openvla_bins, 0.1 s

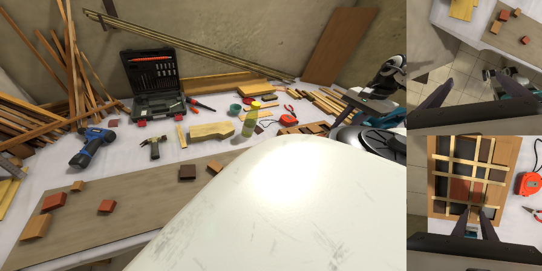R 582 -22 582, 1 69 72, -26 -69 67, 33. L -415 267 65, 0 70 72, 68 -52 51, 128. Base. Camera 460, 0 -70 -71

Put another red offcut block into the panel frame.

128 128 127 128 128 128 65 128 128 128 128 128 128 255 128 128 128
